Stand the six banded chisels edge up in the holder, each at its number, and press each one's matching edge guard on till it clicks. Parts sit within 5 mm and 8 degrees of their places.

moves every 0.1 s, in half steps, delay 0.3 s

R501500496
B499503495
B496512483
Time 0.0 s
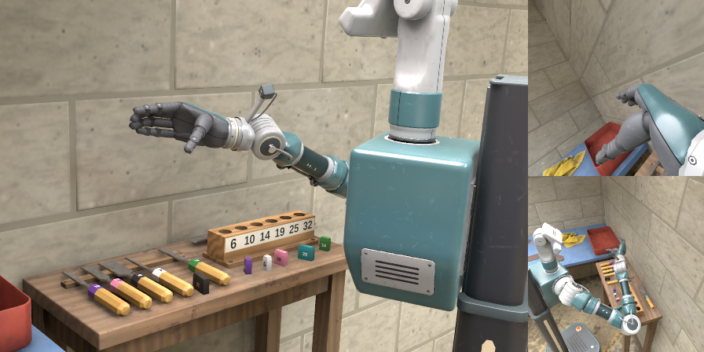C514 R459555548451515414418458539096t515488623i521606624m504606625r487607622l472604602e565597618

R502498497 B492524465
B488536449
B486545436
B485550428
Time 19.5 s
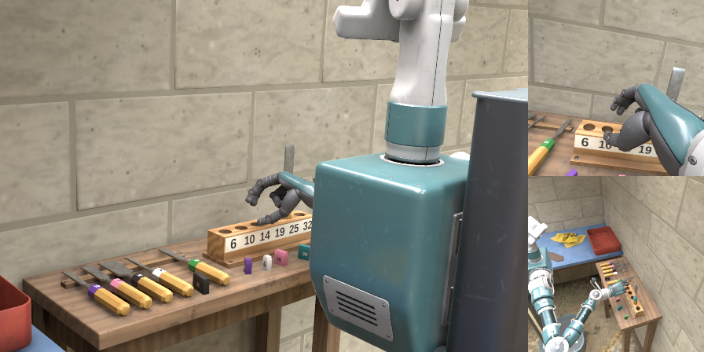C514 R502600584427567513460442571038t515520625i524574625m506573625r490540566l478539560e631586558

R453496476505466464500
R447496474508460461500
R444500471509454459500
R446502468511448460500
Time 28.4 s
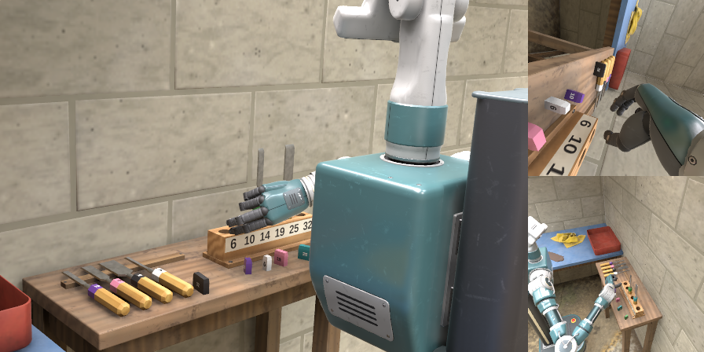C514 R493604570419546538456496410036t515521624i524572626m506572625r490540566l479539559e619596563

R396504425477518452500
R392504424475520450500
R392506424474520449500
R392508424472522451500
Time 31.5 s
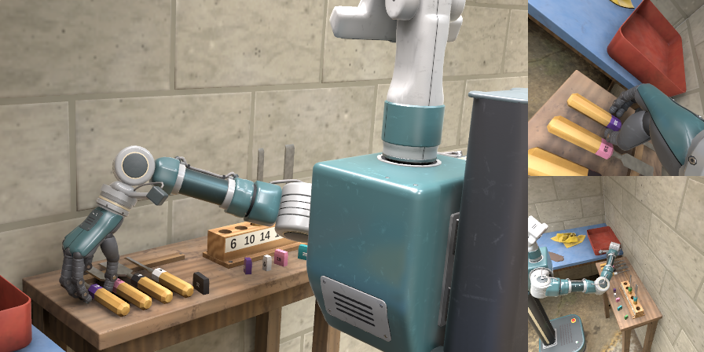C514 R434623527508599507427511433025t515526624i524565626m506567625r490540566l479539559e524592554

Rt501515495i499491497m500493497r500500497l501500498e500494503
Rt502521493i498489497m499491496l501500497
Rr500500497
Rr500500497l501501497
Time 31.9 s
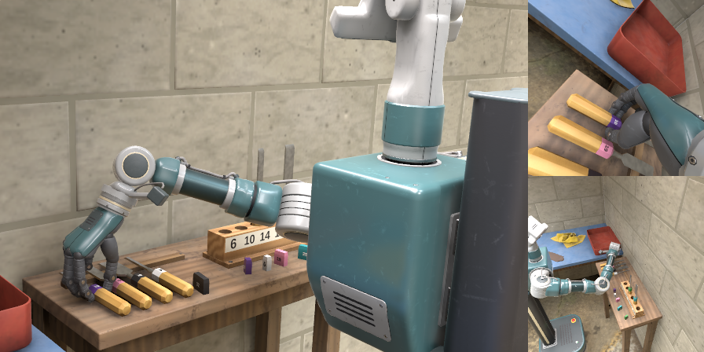C514 R434623527508599507427511433021t515527624i524563625m506564625r490540565l479539559e524592554

Rt502519495r500500497
R500496497r500500497l500500498
R501476498r500500497l500500498
R503456500502498501500
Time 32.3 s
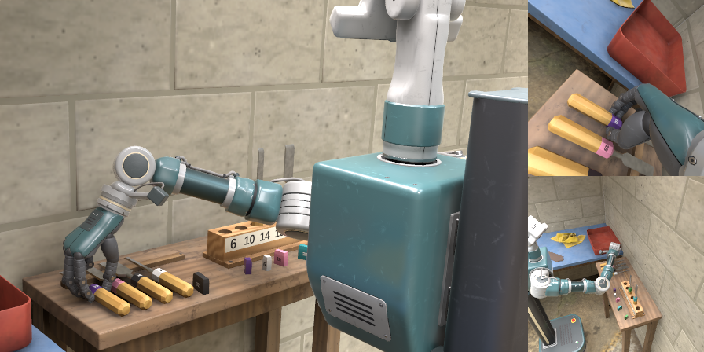C514 R434623527508599507427511433019t515529624i523563626m506563625r490540561l479539555e524591554

R513446513504498508500
R526448528505496516500i499488496r500501498l500501499
R547442554511494529500
R563434572513490538500
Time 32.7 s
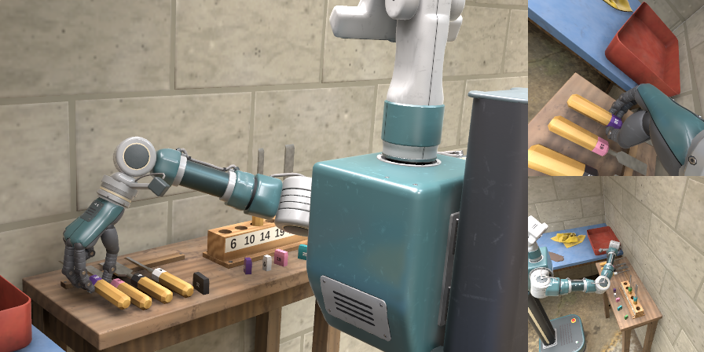C514 R435617527507599507427510432019t515529624i523563626m506563625r490540559l479540553e524590555

R576428584520490546500r499501499l500501499
R583428585525492550500
R587432583532498553500
R590436580537502554500r500502499
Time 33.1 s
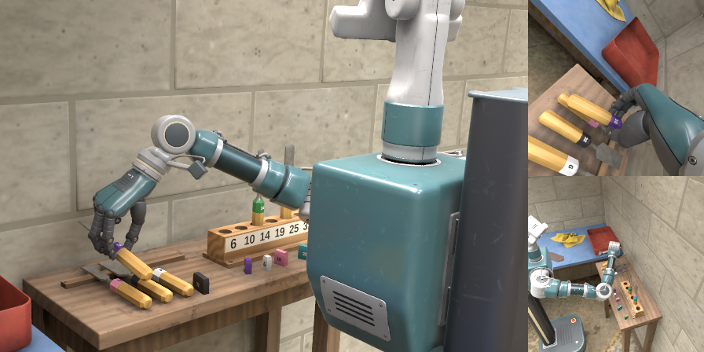C514 R444605539485598515430500429019t515529624i524562626m506563625r490541557l479541552e536589564

R591448575542508550500
R590460573546512548500
R589478569550518544500
R587490567553520539500
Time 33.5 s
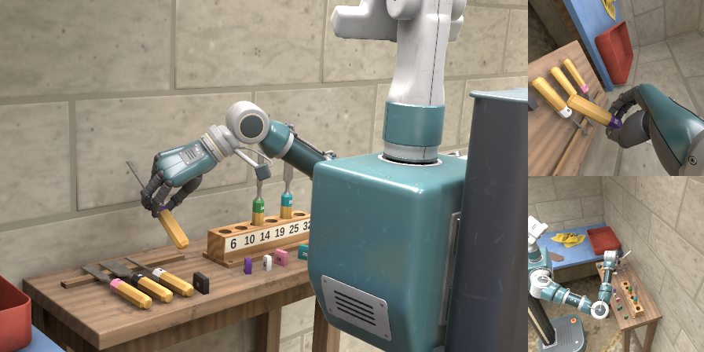C514 R460591557452580536432491427019t515529624i524562626m506563625r490543556l478541551e563592574

R582500564553524533500
R575506560551524532500
R566510551545522527500
R558512545541520522500
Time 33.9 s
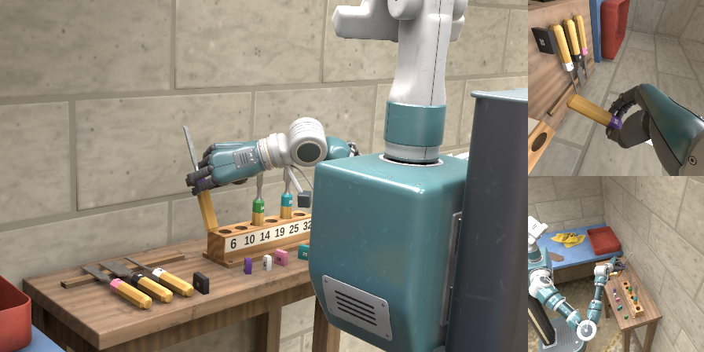C514 R478586573439545565425495434019t515529624i524562626m506563625r490543556l478541551e593596572

R546510538537520518500
R537510531529516515500
R522506517518510509500
hold
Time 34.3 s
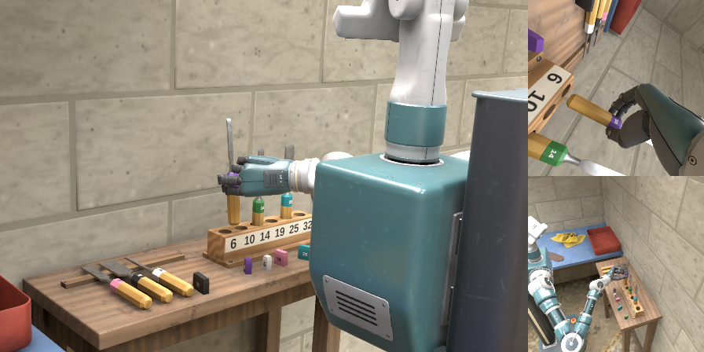C514 R491586584445512582417499444019t515529624i524562626m506563625r490543556l478541551e614600564

R500498500
hold
hold
R500508497494500501500
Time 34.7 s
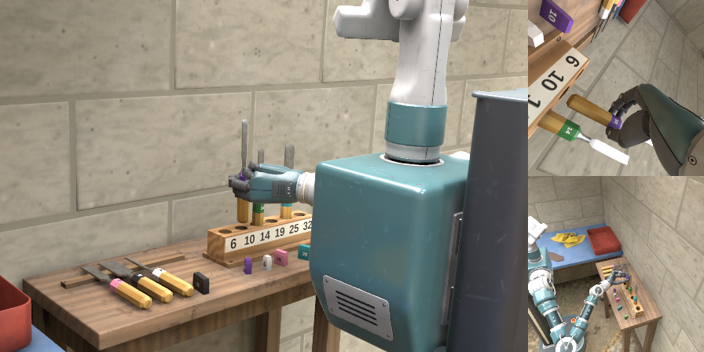C514 R495587588449500586414500449019t515529624i524562626m506563625r490543556l478541551e619605557

R498518496492498501500
R498534496493498502500t503519494
R498544499
R501552498
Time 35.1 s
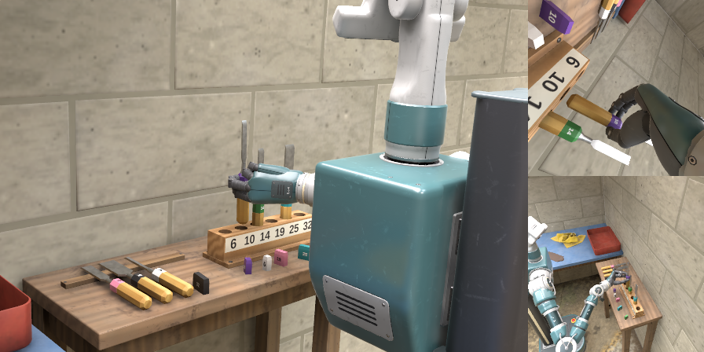C514 R495588588449502586414499449019t515529624i524562626m506563625r490543556l478541551e619605557

R501552498500500500500t502515496i498491497m500494498
R500544497t500505499i499497499m500498499
R500528497499500502500t500499500i500501500m500501500
R500512497t500499500m500501500
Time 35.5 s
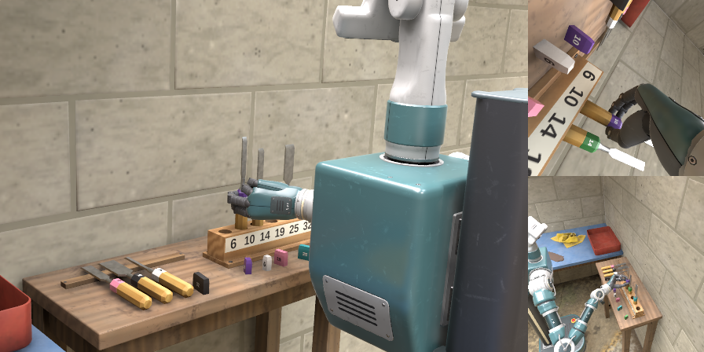C514 R495598588449503586414497449019t515529624i524562626m506563625r490543556l478541551e620610553

Rt500499500i500502500m500502500
Rt500498500i500502500m500502500
Rt500496500i500506500m500504500r500499501l500499501
Rt500497500r500499502l501498503
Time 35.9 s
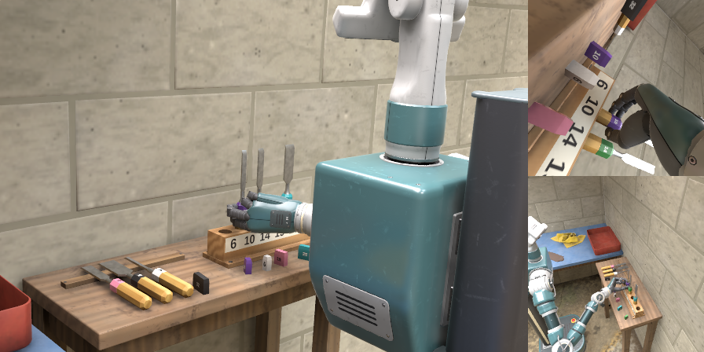C514 R495603588449504586414496449023t515527625i524564626m506565625r490543556l478541551e620614549

Rr500498506l501498505
Rm500501500r500499504
Rr500497504
Rr500498503l500500502
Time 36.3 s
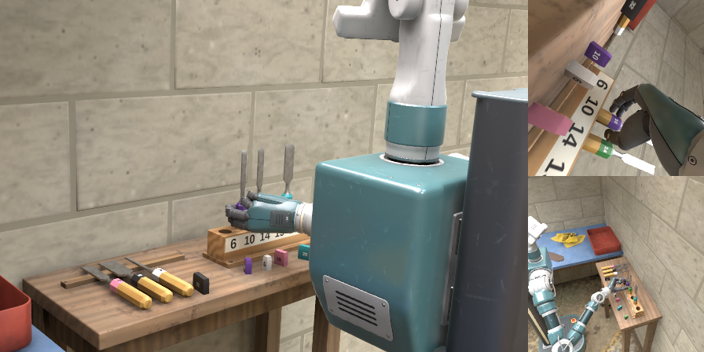C514 R495603588449504586414496449031t515524624i524570626m506569625r490542558l479540553e620614549

Ri500499499r500499503
Rl500500502
Rr500500502
Rr500501502l500500502
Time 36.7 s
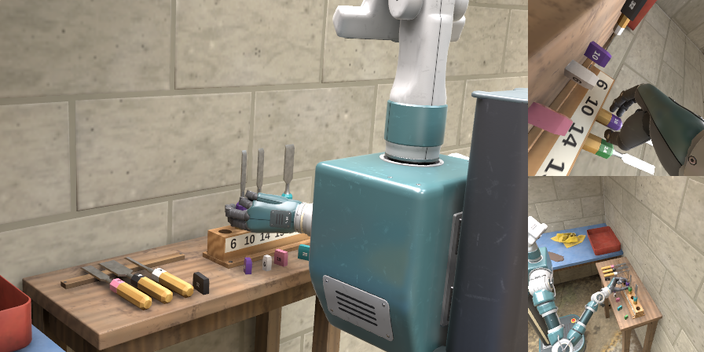C514 R495603588449504586414496449032t515523624i524570626m506570625r490539563l479539557e620614549

hold
hold
R508496483
R515496468
R512496461497500498500
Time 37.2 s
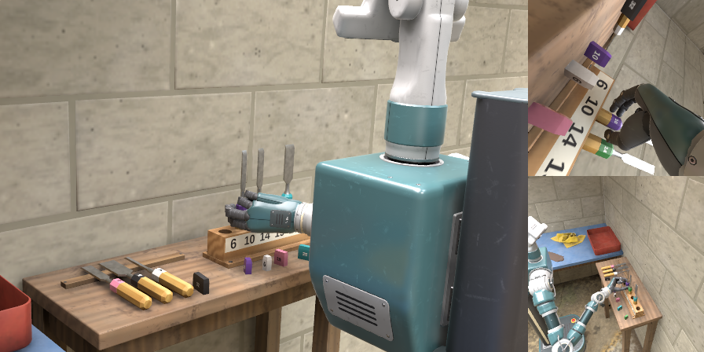C514 R495603588449504586414496449031t515523624i524569625m506570625r490540566l478539560e620614549

R498498463491498495500t500498500i500503500m500503500
R473500464483498489500
R449504461474498485500
R430504456466498481500
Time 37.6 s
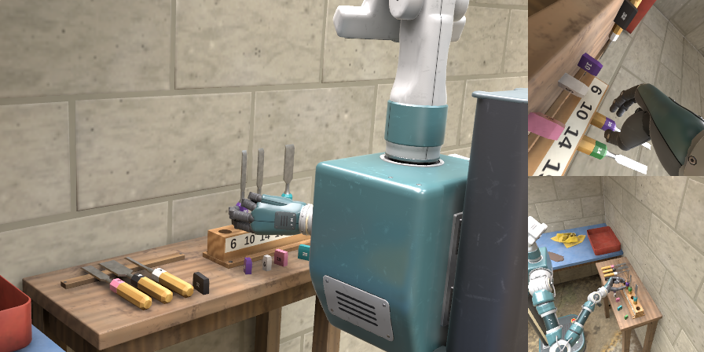C514 R497602583449505586414496449031t515523624i524569625m506570625r490540566l478539560e622615548

R421508452460496477500
R415508447455494470500
R410508440450492466500
R411508436450490464500
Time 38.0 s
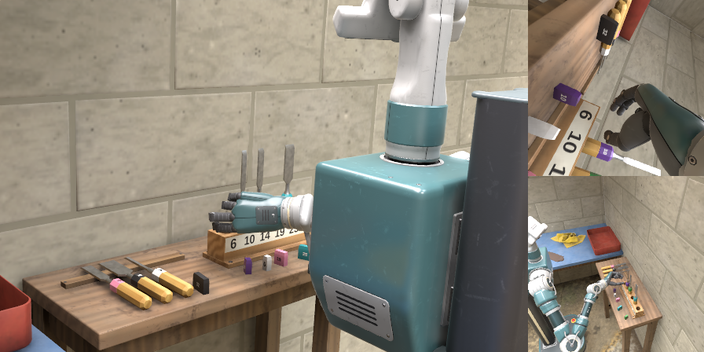C514 R486604575449527582414495449036t515521624i524572625m506572625r490540566l478539560e611615555

R416506432448488462500
R420504433449486461500
R423504433449486461500
R425506434449486461500
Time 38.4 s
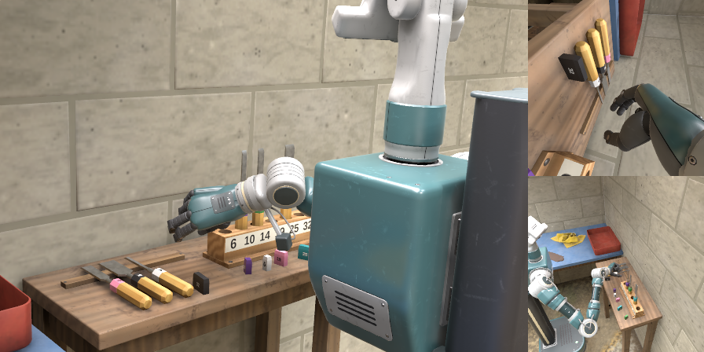C514 R469608563456563564417497445036t515521624i524572625m506572625r490540566l478539560e583614564

R427504431449488461500
R431504432449488461500
R439504435453488463500
R449506448461490472500
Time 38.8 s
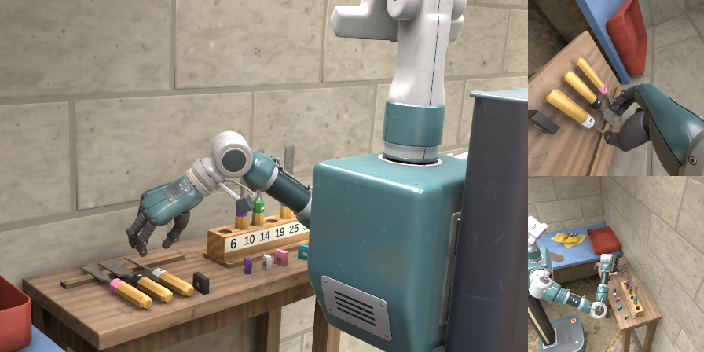C514 R454610549473590533422499438036t515521624i524572625m506572625r490540566l478539560e556608564

R462508461470494480500
R480518477484498488500
R493526489
R500520497500500500500
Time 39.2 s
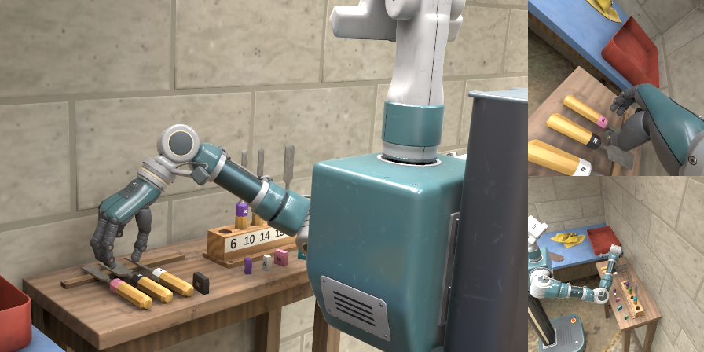C514 R443611536494600502426497433036t515521624i524572625m506572625r490540566l478539560e535602558

hold
R498500499500500500500
R500500497
hold
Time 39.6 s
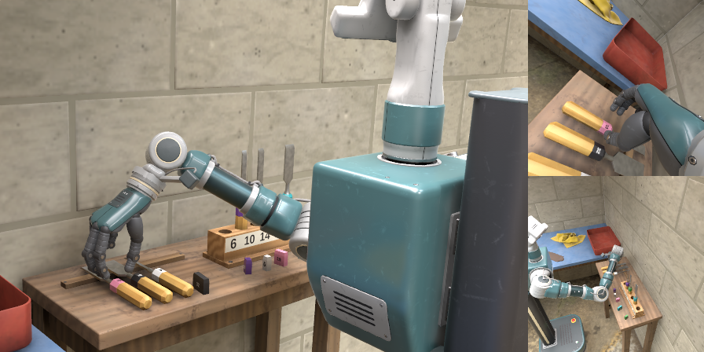C514 R441615534498600497426496432036t515521624i524572625m506572625r490540566l478539560e532602555

hold
R501516498
R502532497502498501500
R502540497
R501532496t500504500i500498500m500497500
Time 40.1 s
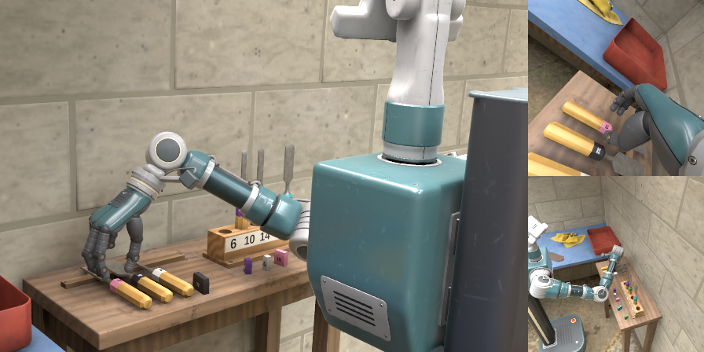C514 R441615534498600497426496432036t515521624i524572625m506572625r490540566l478539560e532602555

R501520498t500509500i500493500m500492500
R503508500t500512500i500489500m500488500
Rt500501500i500492501m500493500
R501500498t501503499i499502500m500501499r500500499l501500499
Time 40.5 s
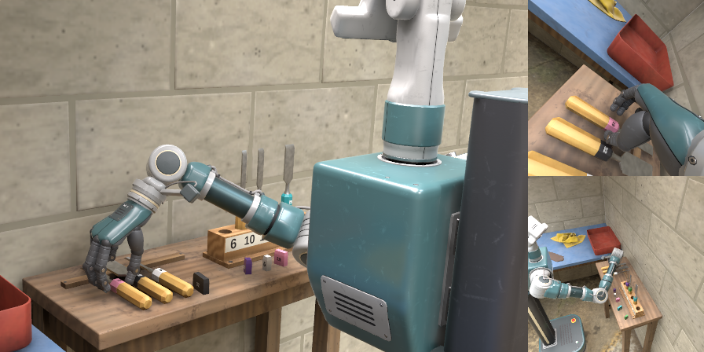C514 R442622534497600498427496432035t515522625i524572625m506572625r490540566l478539560e534606554

Rt501512495i499501498m500499497r500500497l501500497
Rt502520493i499496497m500495496
Rt501515495i499494498m500493497r500500497l501500497
Rt501514496i499491498m500490497r500500497
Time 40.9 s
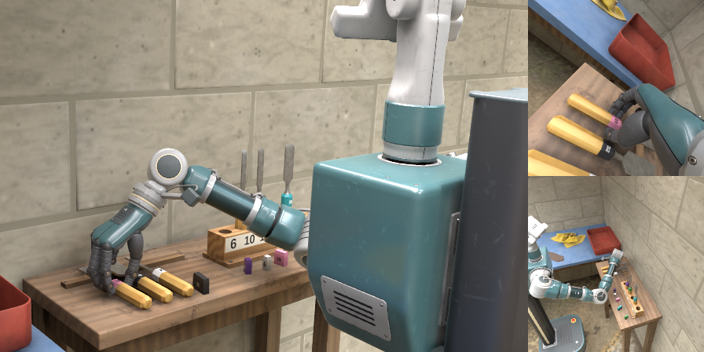C514 R442623534497600498427496432022t515527625i524564626m506564626r490540566l478539560e534606554

Rr500500497l501501498
R501488498r500500497l500500498
R501468498r500500497l500500498
R507454501502500501500
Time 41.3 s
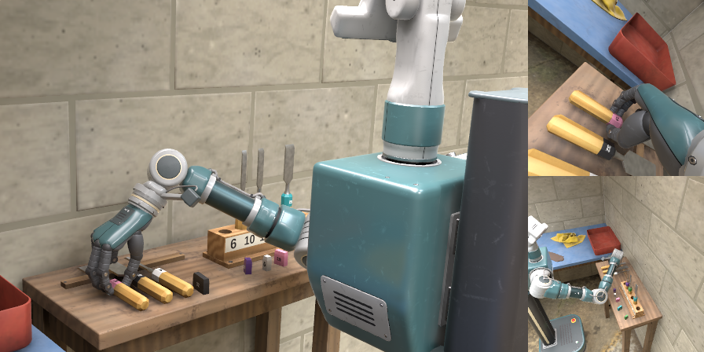C514 R442623534497600498427496432019t516532623i523566625m507566624r490540562l479539556e534606554

R519454508504498508500t501516495m499492497r500501498l500501498
R542458520508496516500
R569456536512492524500
R591452545517490531500r499501499l500501499
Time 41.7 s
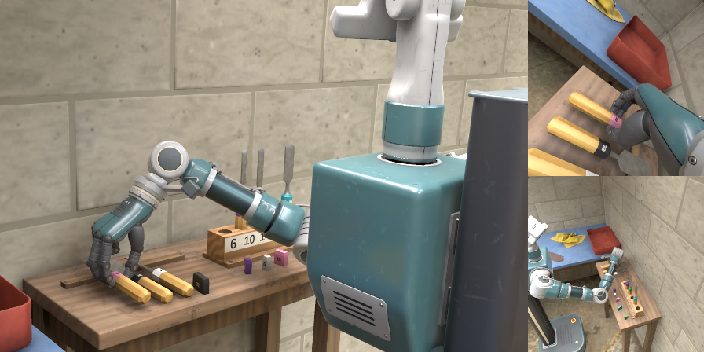C514 R442618534497600498427496432019t515531624i523565625m507565624r491540559l479539553e534604555

R605450554519490538500e614526535
R613450557522490540500e625526528
R614452558525490540500t500516495r500501499l500501499
R613454557528490539500
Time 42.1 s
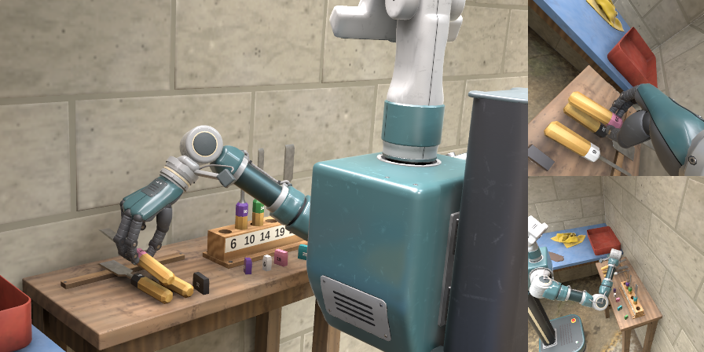C514 R454609541481598505431491428019t515531623i523565625m506565624r490541557l479541552e547606562

R613458557531492539500
R611460559533494539500
R610464560535496537500e646508472
R601468566536498538500e633514456
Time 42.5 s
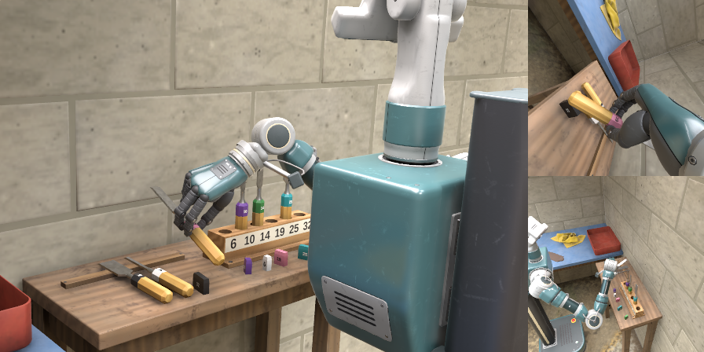C514 R476599553454587519440485422019t515531623i523565625m506565624r490542556l478542551e573610566

R587476570536500538500e614522444
R573482582538504542500e584538434
R560488595541506545500e549556424
R550496605543510546500
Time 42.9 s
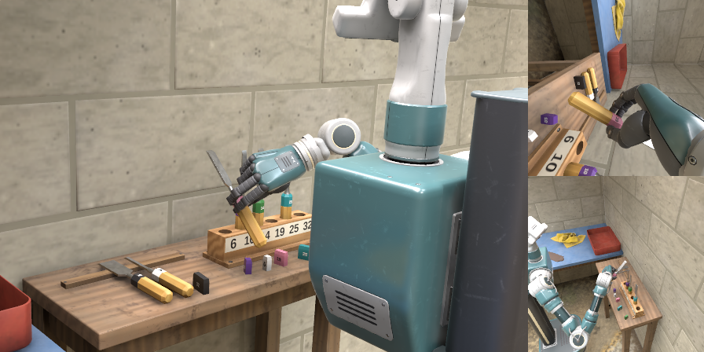C514 R497591566433565535446489417019t515531623i523565625m506565624r490542556l478542551e601612561

R539502606541512545500
R526508594535512540500
R514508574527510531500
R504506546518506519500
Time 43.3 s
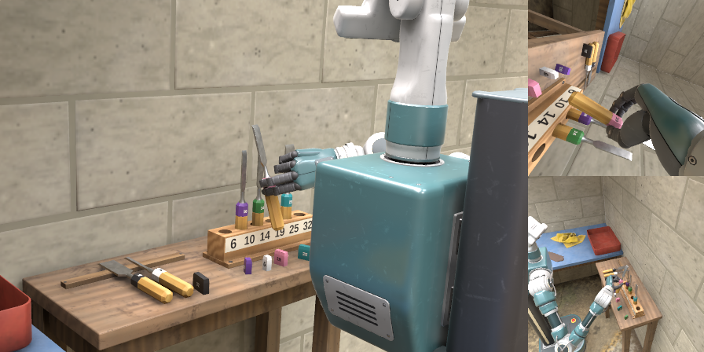C514 R510587585419530551446496416019t515531623i523565625m506565624r490542556l478542551e613621548

R501500521
hold
hold
hold
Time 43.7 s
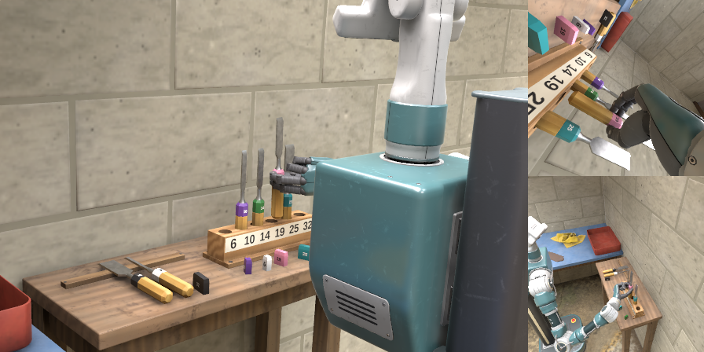C514 R513587601419501559441499419019t515531623i523565625m506565624r490542556l478542551e606630540

R490504503497508500500
R483508509496514502500
R485512506
R494514501
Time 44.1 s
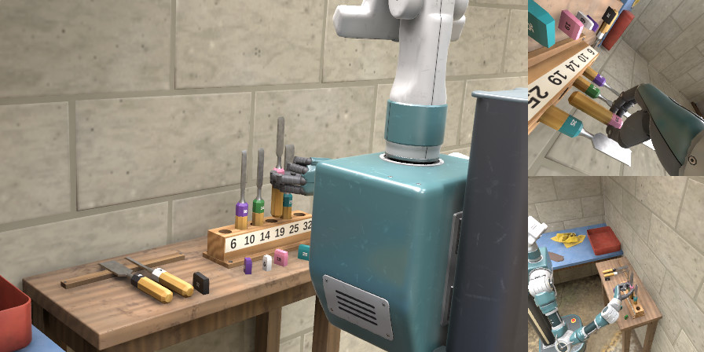C514 R514587602419500559441500419019t515531623i523565625m506565624r490542556l478542551e606630540

R500528497
R500542497
R500552497
R500552497t500512497i499495499m500494498r500501500
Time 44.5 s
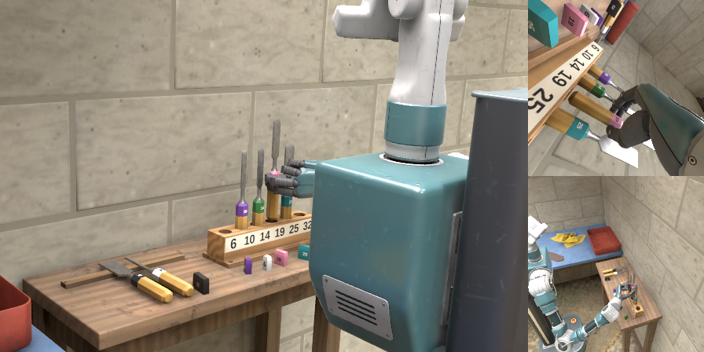C514 R511589604423500564436498423019t515531623i523565625m506565624r490542556l478542551e605632539

R500542497t500504499i500498499m500498499r500501500
R500528497t500499500i500501500m500501500r500499500
R500512497t500499500m500501500r500499500
Rt500499500i500501500m500501500
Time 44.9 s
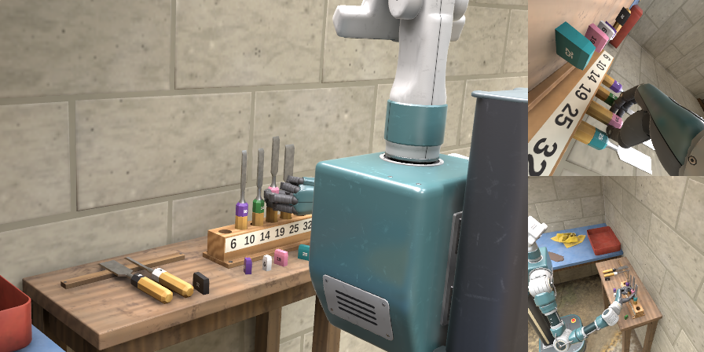C514 R511599603423500564436498423019t515531624i523565625m506565624r490542556l478542551e604635534

hold
hold
hold
R514496485
